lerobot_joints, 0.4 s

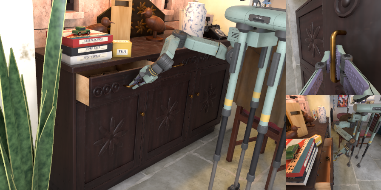R joints -42 101 -101 93 -121 96 31, 406 613 72, 65 27 -71, 70 13 70, 9. Torso joints 606. Camera -913 1580 642, 74 -58 -36, -59 -80 8
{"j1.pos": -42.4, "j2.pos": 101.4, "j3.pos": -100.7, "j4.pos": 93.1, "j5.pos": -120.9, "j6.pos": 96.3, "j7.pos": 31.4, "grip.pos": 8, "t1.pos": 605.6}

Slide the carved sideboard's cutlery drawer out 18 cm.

{"j1.pos": -47.4, "j2.pos": 100.2, "j3.pos": -99.3, "j4.pos": 94.9, "j5.pos": -120.2, "j6.pos": 101.7, "j7.pos": 36.8, "grip.pos": 0, "t1.pos": 605.5}
